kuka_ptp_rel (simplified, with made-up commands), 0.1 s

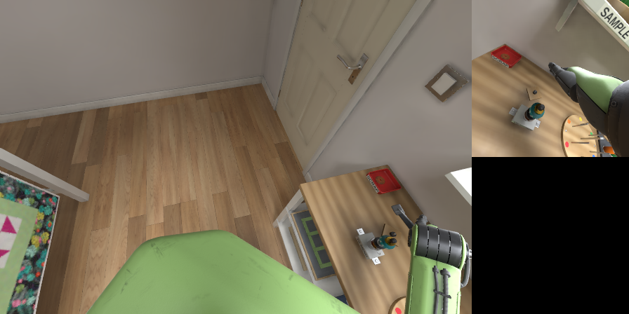R joints -4 30 119 -91 56, 429 -352 178, 0 0 -100, 67 -74 0, 28, tips 56 104 75, 26 140 101, 5 153 102, -18 145 98. Torso joints 870. Base. Camera 108 34 789, 44 26 -86, 51 -86 0

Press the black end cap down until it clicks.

GRIP(28.5)
SET_thumb({thumb_x 9.0, thumb_y -9.5, thumb_z 5.5})
SET_index({index_x -2.1, index_y -4.9, index_z 4.9})
SET_middle({middle_x -0.5, middle_y -11.1, middle_z 8.6})
SET_ring({ring_x 0.5, ring_y -4.5, ring_z 4.1})
